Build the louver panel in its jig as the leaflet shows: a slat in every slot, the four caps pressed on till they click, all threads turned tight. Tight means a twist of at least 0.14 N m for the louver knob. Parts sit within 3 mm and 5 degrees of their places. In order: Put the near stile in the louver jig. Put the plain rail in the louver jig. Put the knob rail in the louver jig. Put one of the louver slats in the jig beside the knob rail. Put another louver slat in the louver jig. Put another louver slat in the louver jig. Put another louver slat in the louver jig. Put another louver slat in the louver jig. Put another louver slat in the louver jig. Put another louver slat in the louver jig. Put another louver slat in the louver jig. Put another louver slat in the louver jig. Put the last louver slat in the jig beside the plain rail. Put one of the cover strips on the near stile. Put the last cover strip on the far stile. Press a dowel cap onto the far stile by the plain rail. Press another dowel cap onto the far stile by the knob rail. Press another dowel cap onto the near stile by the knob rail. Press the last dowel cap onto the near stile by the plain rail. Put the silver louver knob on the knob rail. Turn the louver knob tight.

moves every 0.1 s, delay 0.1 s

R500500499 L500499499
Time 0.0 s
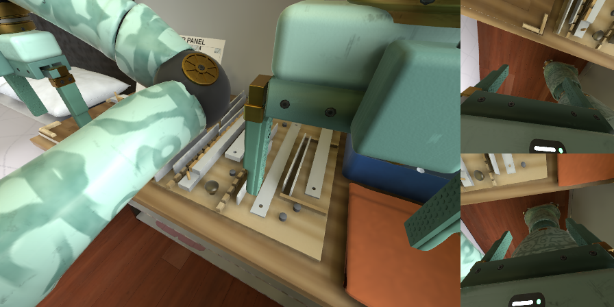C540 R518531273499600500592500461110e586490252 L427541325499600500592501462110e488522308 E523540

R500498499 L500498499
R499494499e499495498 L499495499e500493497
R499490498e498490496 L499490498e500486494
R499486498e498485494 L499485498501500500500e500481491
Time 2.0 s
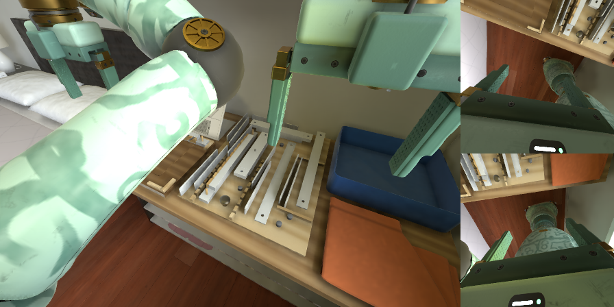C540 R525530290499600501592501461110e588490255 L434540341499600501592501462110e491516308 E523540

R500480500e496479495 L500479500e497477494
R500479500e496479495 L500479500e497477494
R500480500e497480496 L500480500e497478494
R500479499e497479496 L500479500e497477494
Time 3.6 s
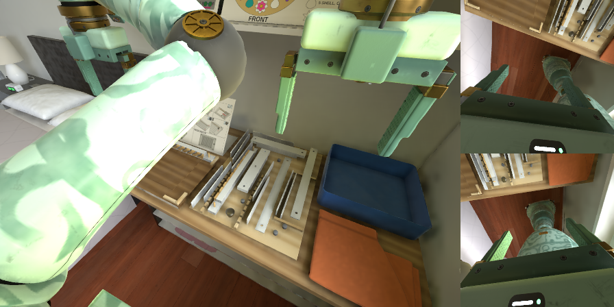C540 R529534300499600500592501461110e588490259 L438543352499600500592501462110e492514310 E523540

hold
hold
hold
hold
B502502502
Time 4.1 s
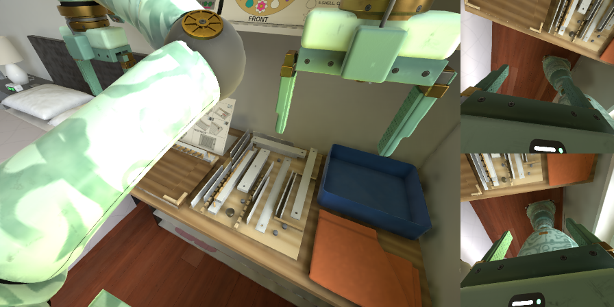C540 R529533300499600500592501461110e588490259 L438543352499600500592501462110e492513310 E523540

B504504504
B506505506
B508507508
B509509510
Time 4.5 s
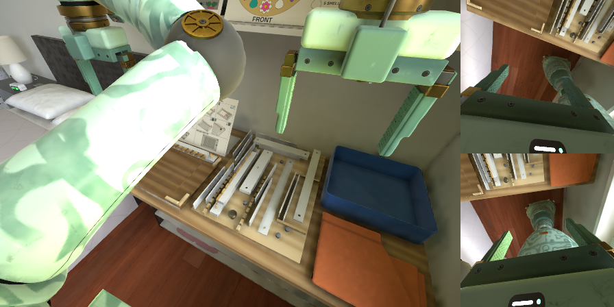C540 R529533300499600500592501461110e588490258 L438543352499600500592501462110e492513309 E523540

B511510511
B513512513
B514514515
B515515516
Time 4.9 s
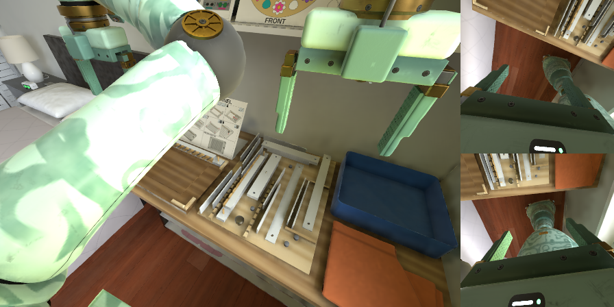C540 R529533300499600500592501461110e588490257 L438543352499600500592501462110e493513309 E523540

B517516518
L500499499 B519517520
B520519521
B521520522
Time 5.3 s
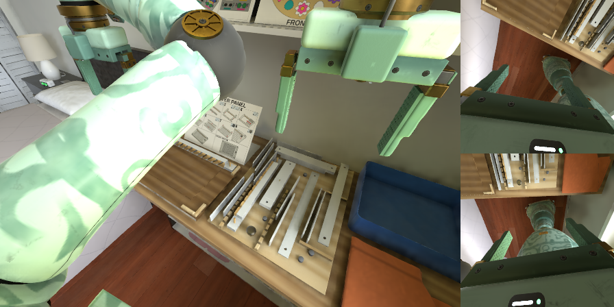C540 R529533300499600500592501461110e589490257 L438543352499600500592501462110e493513309 E523540

B522521523
B523522524
B525523525
B525524526
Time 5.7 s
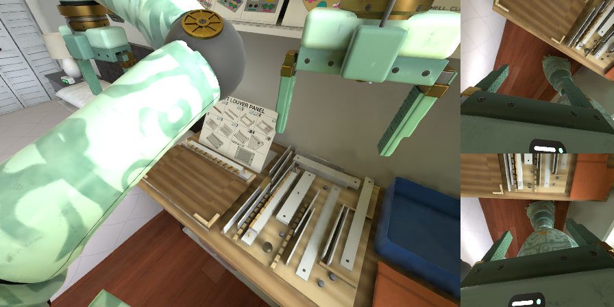C540 R529533300499600500592501461110e589490256 L438543352499600500592501462110e493513308 E523540

B526525527
B527526528
B527526529
B527526529
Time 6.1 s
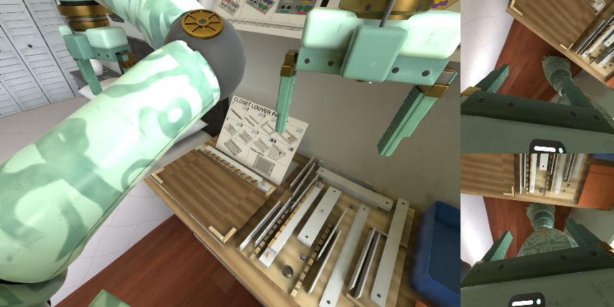C540 R529533300499600500592501461110e589490256 L438543352499600500592501462110e494513308 E523540

B528527529
B528527529
B528527530
B528527530
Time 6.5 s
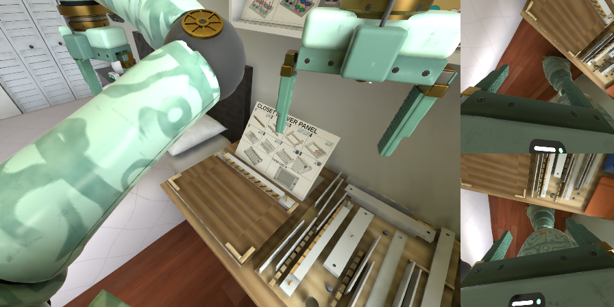C540 R529533300499600500592501461110e589490256 L438543352499600500592501462110e493513308 E523540

B529527529
B528527529
B527527529
B527527529
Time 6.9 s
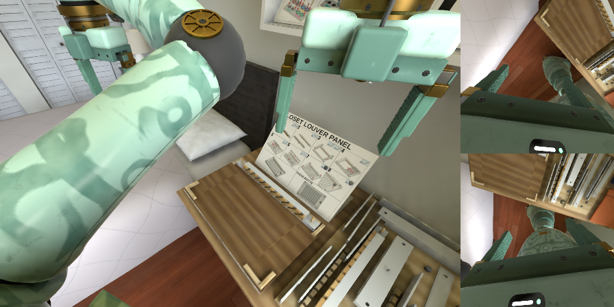C540 R529533300499600500592501461110e589490255 L438543352499600500592501462110e493513308 E523540

B527526528
B526525527
B525524526
B525523525
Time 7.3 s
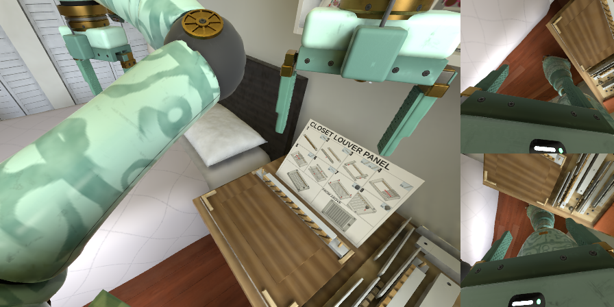C540 R529533300499600500592501461110e589490256 L438543352499600500592501462110e493513308 E523540

B524522525
B522521524
B521521522
B520519521
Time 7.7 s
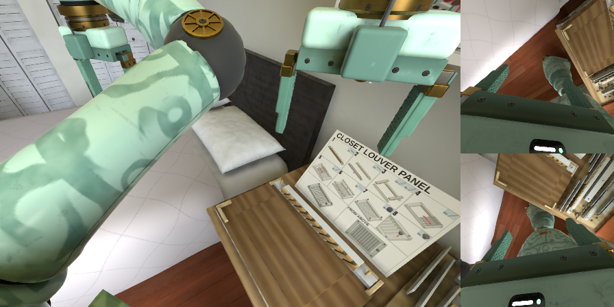C540 R529533300499600500592501461110e589490256 L438543352499600500592501462110e493513308 E523540

B519518520
B518517518
B516515516
B515513515
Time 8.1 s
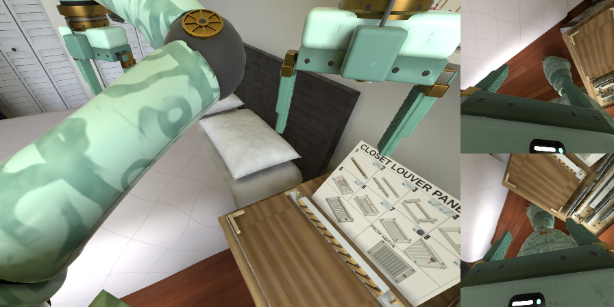C540 R529533300499600500592500461110e589490257 L438543352499600500592501462110e493513308 E523540

B513512514
B511511512
B510509510
B508507508
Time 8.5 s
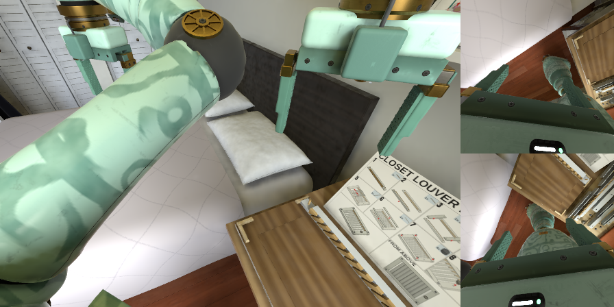C540 R529533300499600500592501461110e588490257 L438543352499600500592501462110e492513309 E523540

B506506506
B504504505
B503502503
hold
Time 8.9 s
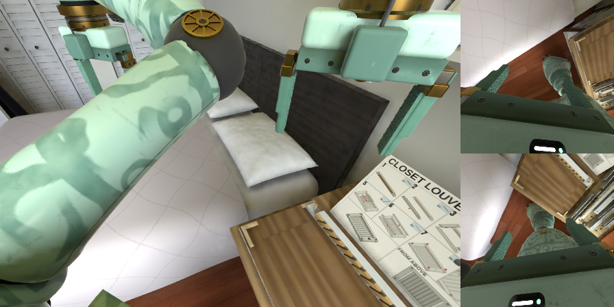C540 R529533300499600500592500461110e588490258 L438543352499600500592501462110e492513309 E523540

hold
hold
hold
hold
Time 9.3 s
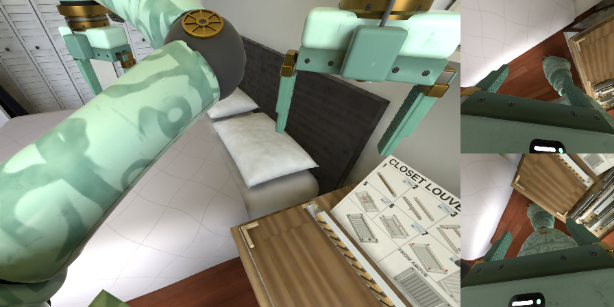C540 R529533300499600500592501461110e588490259 L438543352499600500592501462110e492513310 E523540

hold
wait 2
R499500498500500501500
R497500497499500502500
R494500495498500504500e502501500
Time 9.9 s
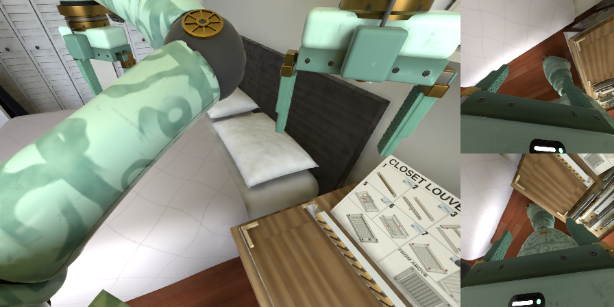C540 R529533300499600500592501461110e588490259 L438543352499600500592501462110e492513310 E523540

R491499492497500506500e503501499
R489499490497500509500e507503498
R486498487496501511500e508505499
R484496484494501513500e509505499
